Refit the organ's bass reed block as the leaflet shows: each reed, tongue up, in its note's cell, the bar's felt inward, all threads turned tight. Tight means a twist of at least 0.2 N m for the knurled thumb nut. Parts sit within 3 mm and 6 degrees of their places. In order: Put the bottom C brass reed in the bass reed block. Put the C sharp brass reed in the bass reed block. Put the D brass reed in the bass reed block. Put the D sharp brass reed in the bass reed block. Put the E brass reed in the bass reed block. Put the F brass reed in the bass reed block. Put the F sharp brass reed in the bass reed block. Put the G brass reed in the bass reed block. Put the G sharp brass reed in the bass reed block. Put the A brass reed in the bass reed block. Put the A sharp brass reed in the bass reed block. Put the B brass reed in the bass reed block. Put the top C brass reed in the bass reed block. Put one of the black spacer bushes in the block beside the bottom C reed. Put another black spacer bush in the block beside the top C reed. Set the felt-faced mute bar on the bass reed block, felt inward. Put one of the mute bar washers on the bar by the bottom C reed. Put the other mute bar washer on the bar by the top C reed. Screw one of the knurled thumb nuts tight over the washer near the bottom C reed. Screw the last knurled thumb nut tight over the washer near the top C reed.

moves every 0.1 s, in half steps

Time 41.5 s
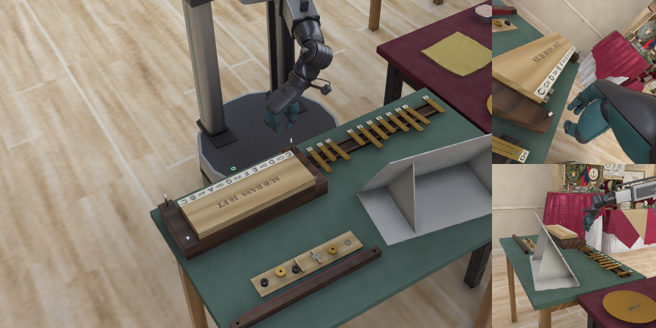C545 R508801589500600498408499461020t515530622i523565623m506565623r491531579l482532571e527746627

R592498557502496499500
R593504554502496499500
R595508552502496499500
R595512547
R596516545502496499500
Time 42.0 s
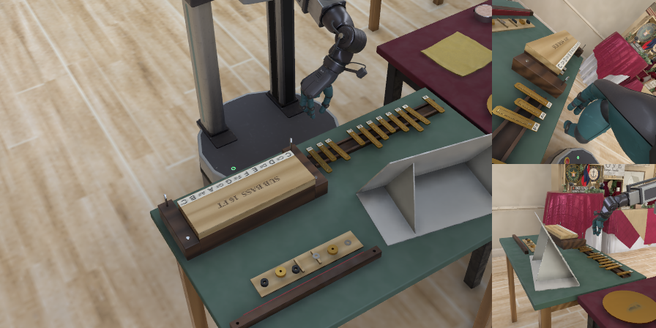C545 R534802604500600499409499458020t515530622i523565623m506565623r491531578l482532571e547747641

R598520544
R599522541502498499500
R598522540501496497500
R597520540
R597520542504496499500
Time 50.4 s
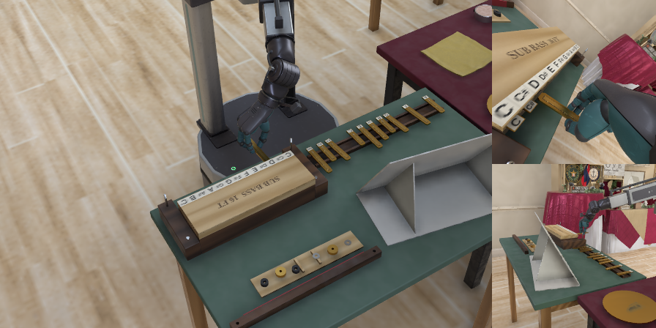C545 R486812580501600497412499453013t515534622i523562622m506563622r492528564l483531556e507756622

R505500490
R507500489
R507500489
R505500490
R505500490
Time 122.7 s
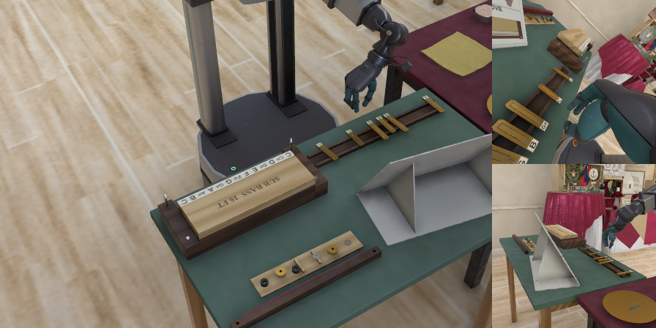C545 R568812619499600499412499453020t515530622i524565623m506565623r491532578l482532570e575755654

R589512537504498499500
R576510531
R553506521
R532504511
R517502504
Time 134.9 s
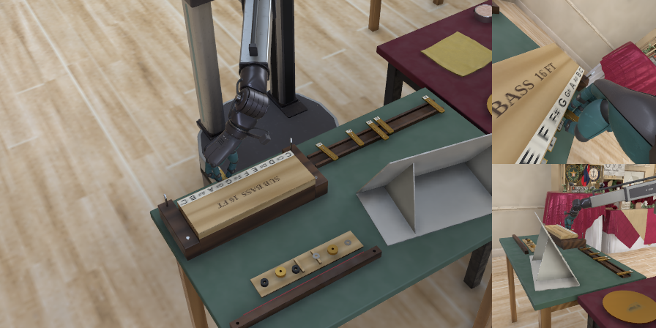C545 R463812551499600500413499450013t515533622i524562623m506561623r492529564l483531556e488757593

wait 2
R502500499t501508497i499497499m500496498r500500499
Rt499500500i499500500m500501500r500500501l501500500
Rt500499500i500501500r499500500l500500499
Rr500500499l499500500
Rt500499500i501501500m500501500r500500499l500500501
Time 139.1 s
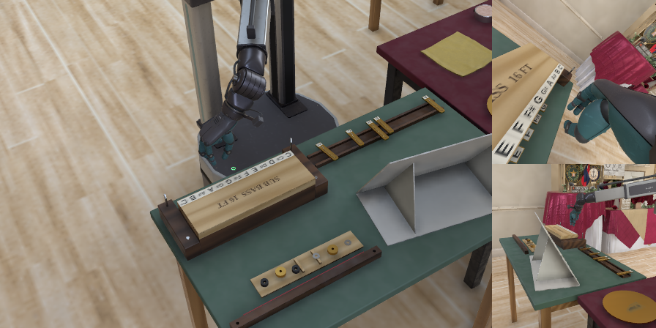C545 R462801562500600499408499462019t515531622i523565623m506565623r492531579l482532570e487748600

R573486556
R583492560500498500500
R590500558500496500500
R593506554
R595512552502498499500
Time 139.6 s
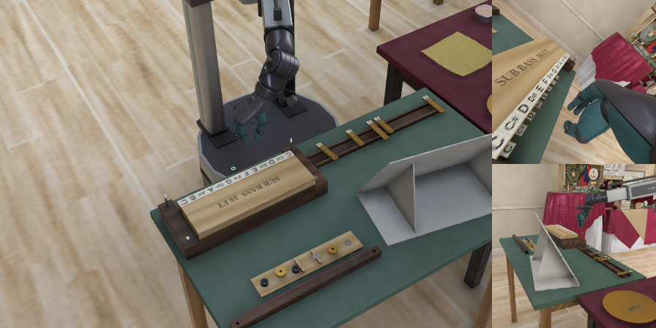C545 R485801578500600498409499459020t515530622i523565623m506565623r492531579l482533570e506746616

R596516549502498499500
R595516547502496499500
R596514545
R598514544502498499500
R598516544502498499500
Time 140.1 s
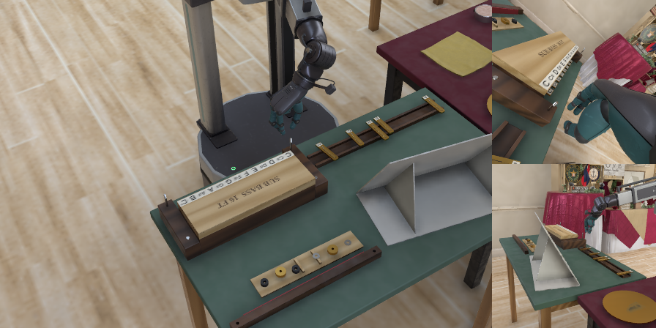C545 R511804591499600499410499457020t515530622i523565623m506565623r492531579l482533570e527749629

R598516544502496499500
R600516543
R600516543503498497500
R598516544503496497500
R598516544
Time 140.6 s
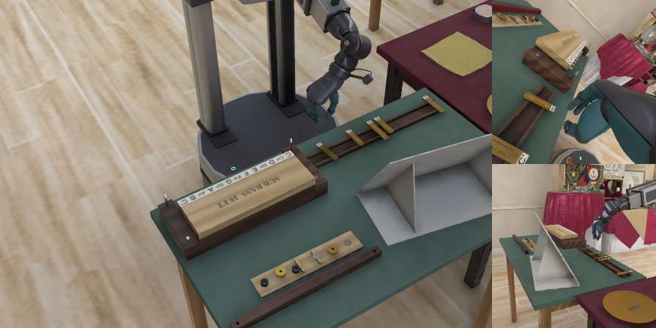C545 R538808604500600499411499454020t515530622i523565623m506565623r492531579l482533570e548752640

R597516542502498499500
R599516541502496499500
R597516540
R589516537
R576514531501498497500
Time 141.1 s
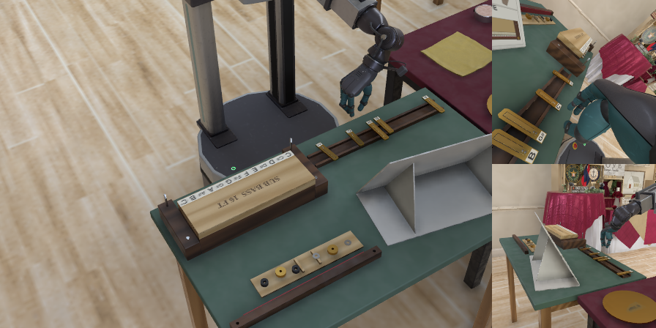C545 R563812615499600500412499453020t515530622i523565623m506565623r492531579l482533570e569755649

R553510522
R535508512
R517506506
R506502500
hold
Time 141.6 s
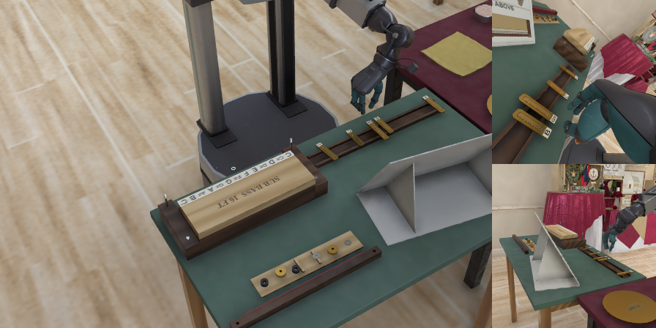C545 R570814618500600500412500452020t515530622i523565623m506565623r492531579l482533570e576756652

R499500498
hold
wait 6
R502506489
R507514478
R514522465
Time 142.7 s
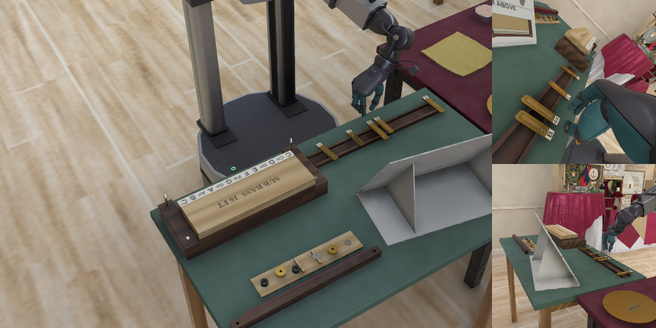C545 R571815616500600500412500452020t515530622i523565623m506565623r492531579l482533570e577758650

R520526456
R523528453
R520526456500500500500
R513526472
R506526487
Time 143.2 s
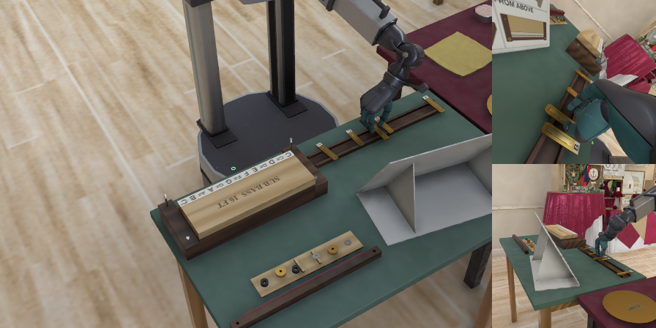C545 R576822606500600500412500452020t515530622i523565623m506565623r492531579l482533570e583764640

R500520496
R499516498
hold
Rt501499501
hold
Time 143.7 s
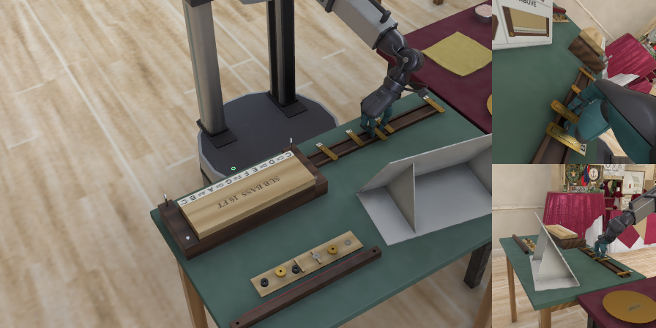C545 R576826605500600500412500452020t515530622i523565623m506565623r492531579l482533570e583767639

hold
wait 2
R499500498t500504500i500496500m500496500
Rt500505500i500495499m500495500
Rt500505500i500495499m500495500
Rt500501499i500501500m500499499
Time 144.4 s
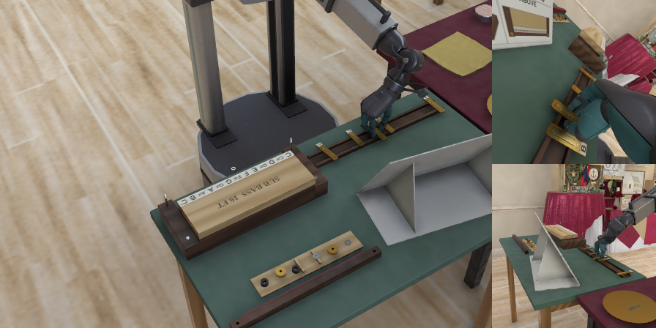C545 R576826605500600500412500452015t515532623i524562623m506562623r492531579l482533570e583767639

Rt501507497i500498500m500497498r500500498l501500499
Rt501513495i499495499m500494497r500499496l501499496
Rt502516494i499492498m500492497l502499496
Rt501514495r500499496l502499496
R499492498r500499496l502499496
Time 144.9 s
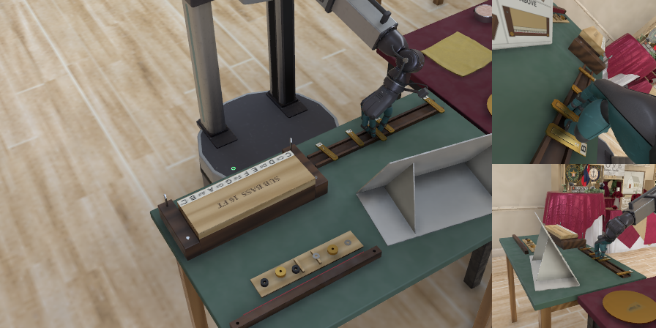C545 R576826605500600500412500452013t515533621i524562623m507562623r492530575l483531566e583767639

R499476498r500499496l501499496
R497464499r500499496l501499496
R497460497t502514495r500499496l500499496
R492462495r500499496
R480468493r500499496l500500498
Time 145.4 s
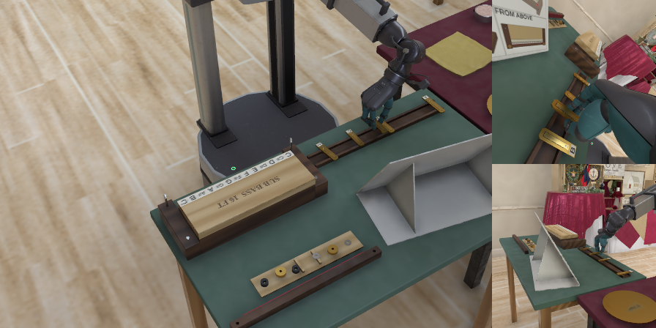C545 R575817605500600500412500452013t515533621i524562623m507562623r492529569l484530560e582760639

R463470486r500499496l500501498
R445466478
R427466472r500500497l500501499
R413468467
R406468465
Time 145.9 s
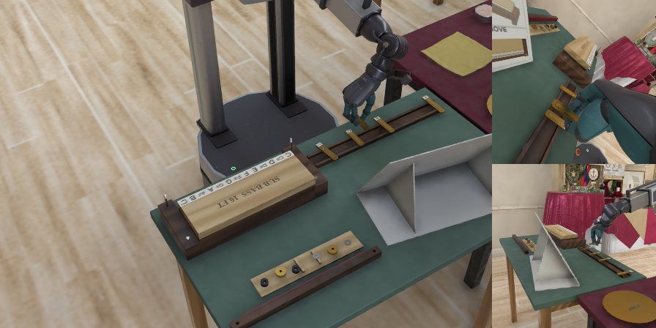C545 R561809600500600500412501452013t515533621i524562623m507561623r492528566l483531557e568752635

R404470466r500501498
R404472466
R405472463
R405472463
R405474463
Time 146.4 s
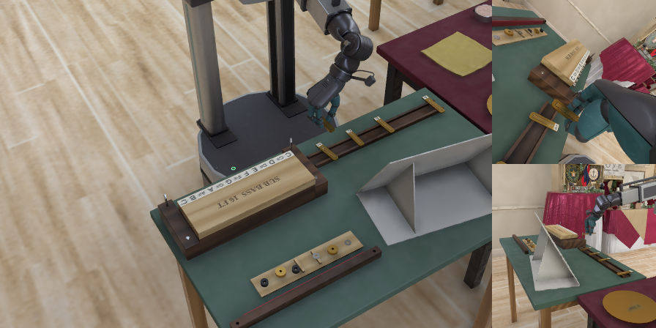C545 R533800589501600500412501452013t515533621i524562623m507561623r492529565l483531557e545745628

R410478466
R420484469
R423494472
R421504472
R415512473
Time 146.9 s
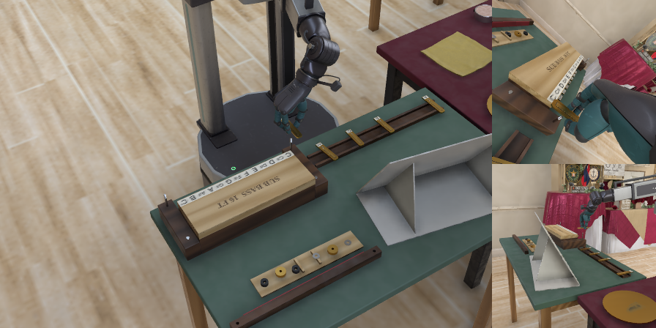C545 R509797581500600500412501452013t515533621i524562623m507561623r492529565l483531557e526742621

R408516471
R401518471
R401518469
R401518469
R401520469
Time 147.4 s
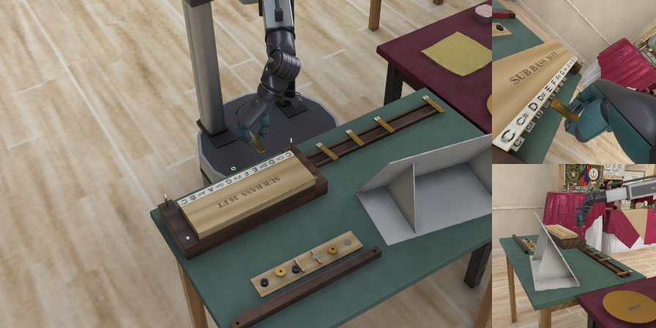C545 R483801573500600500412501452013t515533621i524562623m507561623r492529565l483531557e504746614

R401520469
R402522467
R411522468500498500500
R423522467
R441520469499500503500
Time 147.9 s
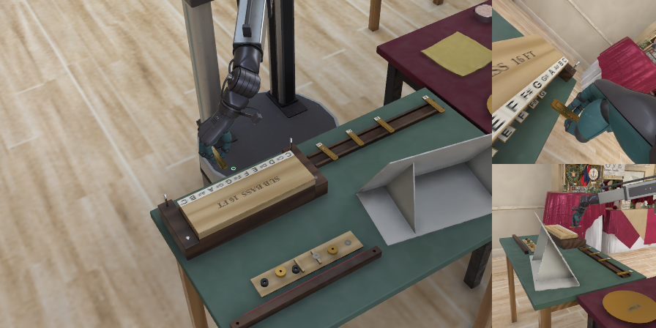C545 R457807565501600501413501451013t515533621i524562623m507561623r492529565l483531557e483751605

R461518472
R480514476
R495514476
R505512479
R509510484
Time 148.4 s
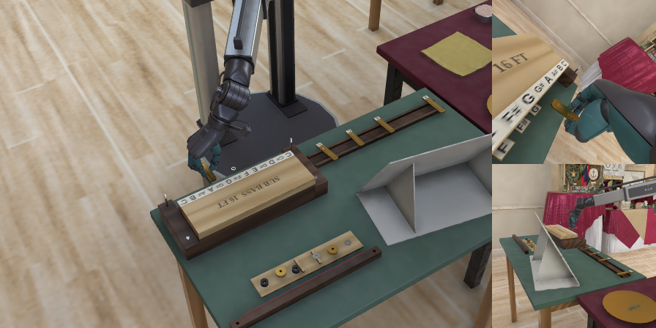C545 R452811558500600500413500452013t515533621i524562623m507561623r492529565l483531557e478755599

R508508488
hold
hold
hold
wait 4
R504500499
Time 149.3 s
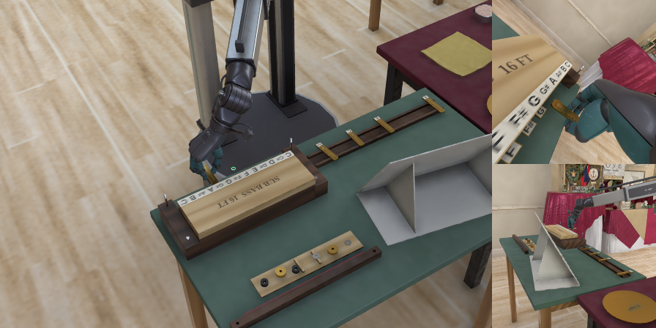C545 R453812557500600500413500452013t515533621i524562623m507561623r492529565l483531557e479756597

hold
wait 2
R501500497
R504498494501498502500
R505498492
R507500489501500502500
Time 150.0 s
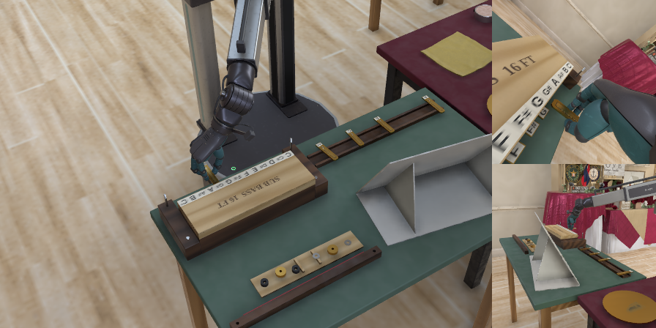C545 R454812556499600500413499451013t515533621i524562623m507561623r492529565l483531557e480756596

R507500489499500503500
R507500489
R507500489
R507500489
R505500492
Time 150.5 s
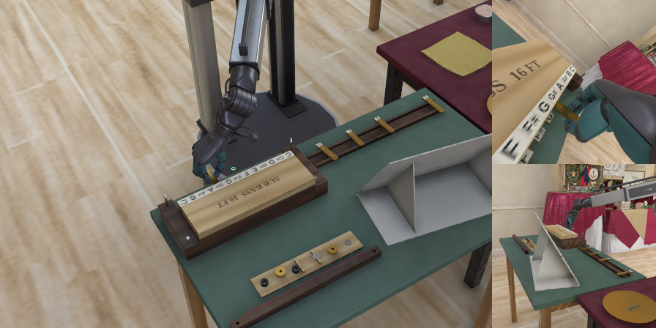C545 R455812553498600500413498451013t515533621i524562623m507561623r492529565l483531557e482757594

R505500492
R507500489
R507500489
R507500489
R507500489
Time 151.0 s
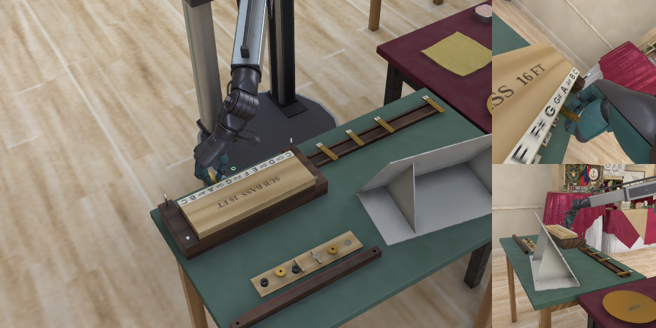C545 R456812550498600500413498451013t515533621i524562623m507561623r492529565l483531557e483757591

R507500489
R505498492
R503498492
hold
R502500499
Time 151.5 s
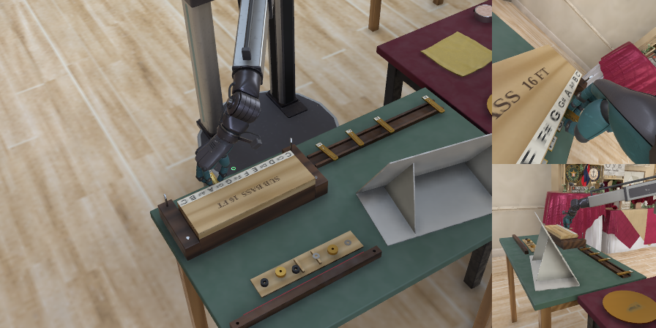C545 R457812548498600500413498451013t515533621i524562623m507561623r492529565l483531557e484757589

hold
R502500499
Rt501507498i499497499m499496498
Rt499500500i500499500m500501500r500499500
Rt500499500i500501500r500500499
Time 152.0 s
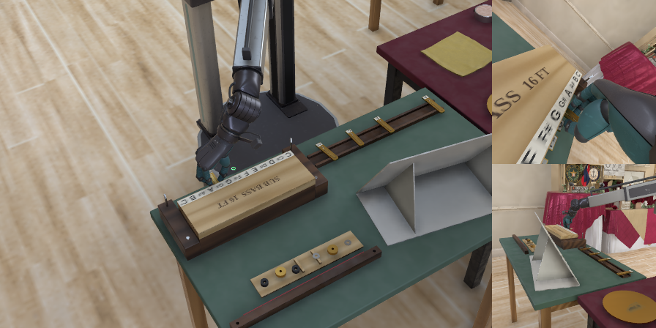C545 R457812548498600500413498451015t516533622i524563623m506562623r492529565l483531557e484757589

Rr500500499
Rt500499500i500501500m500501500r500501500
Ri500501500
Rt500496500i500503500m500504500
Rt500497500i500503500m500503500
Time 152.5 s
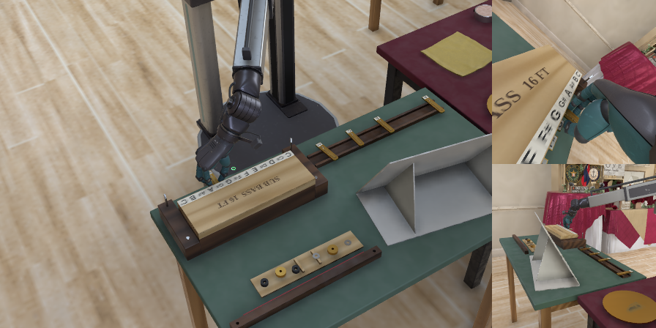C545 R457812548498600500413498451019t515530622i524565623m507564623r492529565l483531557e484757589

Rt500497500m500504500r500500503l500500503
Rr499501505l500500504
R496500506i500501500r499501506l500500509
R490500519r499501506l500500505
R481500535r499502504l500500506
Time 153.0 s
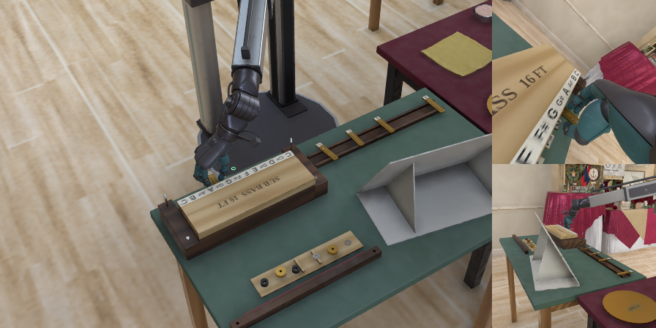C545 R456812550498600500413498451025t515528622i524567623m507568623r492530573l483531564e483757591

R472500551r500501503l500500504
R468500551502504499500r500501503l500500504
R465500537501510497500
R470502516499514498500r500500502l500501502
R476502498499516498500
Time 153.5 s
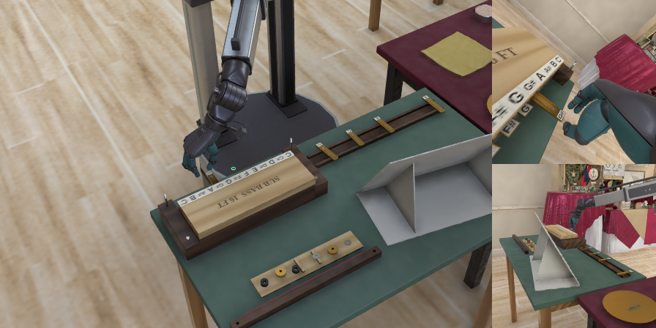C545 R448812561499600500410499456025t515527622i524568623m507568623r491532577l482531568e476757600

R486502486499514498500l500501502
R500500478
R513500473l500501502
R518498469l500501501
R521498464
